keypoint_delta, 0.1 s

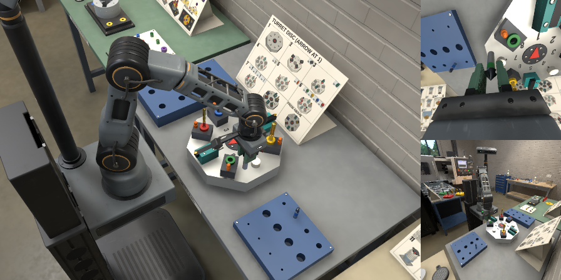R 125 947 704, 1 100 -1, -52 1 85, 23. Base. Camera 1153, 1 78 62, 100 -2 0

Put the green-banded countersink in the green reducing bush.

R471495529486500519510500481 B500500500
